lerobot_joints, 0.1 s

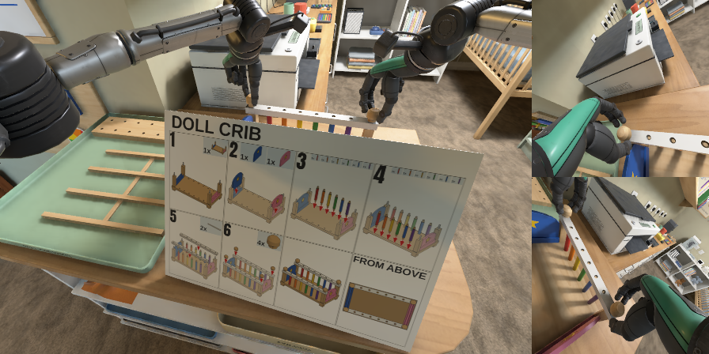R joints 112 31 -101 70 92 -53 16, 689 -113 160, -2 -1 -100, 90 43 -2, 32, tips 15 23 124, 24 70 125, 6 70 125, -10 40 63, -22 40 57. L joints 108 25 -95 62 62 -75 69, 723 173 163, 1 -1 -100, -89 -45 -1, 32, tips 15 -24 124, 24 -70 125, 6 -71 126, -10 -41 61, -21 -39 55. Torso joints 187. Base. Head 11 34. Camera 171 17 454, 68 16 -71, 19 -98 -4
{"right_j1.pos": 112.0, "right_j2.pos": 31.0, "right_j3.pos": -101.2, "right_j4.pos": 69.7, "right_j5.pos": 91.6, "right_j6.pos": -53.2, "right_j7.pos": 15.5, "right_grip.pos": 33, "right_thumb_x.pos": 15.0, "right_thumb_y.pos": 23.2, "right_thumb_z.pos": 124.3, "right_index_x.pos": 24.0, "right_index_y.pos": 70.3, "right_index_z.pos": 125.0, "right_middle_x.pos": 6.3, "right_middle_y.pos": 70.0, "right_middle_z.pos": 124.6, "right_ring_x.pos": -9.9, "right_ring_y.pos": 40.4, "right_ring_z.pos": 62.9, "right_little_x.pos": -22.0, "right_little_y.pos": 40.2, "right_little_z.pos": 56.8, "left_j1.pos": 107.7, "left_j2.pos": 24.8, "left_j3.pos": -94.6, "left_j4.pos": 62.3, "left_j5.pos": 62.0, "left_j6.pos": -74.7, "left_j7.pos": 68.5, "left_grip.pos": 33, "left_thumb_x.pos": 15.4, "left_thumb_y.pos": -23.9, "left_thumb_z.pos": 124.3, "left_index_x.pos": 23.8, "left_index_y.pos": -70.1, "left_index_z.pos": 125.0, "left_middle_x.pos": 6.0, "left_middle_y.pos": -71.3, "left_middle_z.pos": 125.7, "left_ring_x.pos": -9.8, "left_ring_y.pos": -40.5, "left_ring_z.pos": 61.2, "left_little_x.pos": -21.1, "left_little_y.pos": -38.7, "left_little_z.pos": 55.1, "t1.pos": 187.0, "forward.pos": 0.0, "left.pos": 0.0, "turn_left.pos": 0.0, "pan.pos": 11.4, "tilt.pos": 34.3}

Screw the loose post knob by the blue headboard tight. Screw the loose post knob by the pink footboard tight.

{"right_j1.pos": 105.7, "right_j2.pos": 29.2, "right_j3.pos": -91.4, "right_j4.pos": 58.9, "right_j5.pos": 106.0, "right_j6.pos": -58.3, "right_j7.pos": -21.2, "right_grip.pos": 34, "right_thumb_x.pos": 15.1, "right_thumb_y.pos": 23.0, "right_thumb_z.pos": 124.3, "right_index_x.pos": 23.9, "right_index_y.pos": 70.4, "right_index_z.pos": 125.0, "right_middle_x.pos": 6.3, "right_middle_y.pos": 71.0, "right_middle_z.pos": 125.6, "right_ring_x.pos": -9.9, "right_ring_y.pos": 40.4, "right_ring_z.pos": 64.9, "right_little_x.pos": -21.8, "right_little_y.pos": 39.8, "right_little_z.pos": 57.5, "left_j1.pos": 107.9, "left_j2.pos": 14.5, "left_j3.pos": -96.0, "left_j4.pos": 49.1, "left_j5.pos": 60.9, "left_j6.pos": -86.4, "left_j7.pos": 84.5, "left_grip.pos": 34, "left_thumb_x.pos": 15.4, "left_thumb_y.pos": -22.9, "left_thumb_z.pos": 124.3, "left_index_x.pos": 23.9, "left_index_y.pos": -70.5, "left_index_z.pos": 125.0, "left_middle_x.pos": 6.0, "left_middle_y.pos": -71.4, "left_middle_z.pos": 125.7, "left_ring_x.pos": -9.8, "left_ring_y.pos": -40.5, "left_ring_z.pos": 63.2, "left_little_x.pos": -21.6, "left_little_y.pos": -38.7, "left_little_z.pos": 56.2, "t1.pos": 186.8, "forward.pos": 0.1, "left.pos": -0.1, "turn_left.pos": 0.0, "pan.pos": 11.4, "tilt.pos": 34.3}
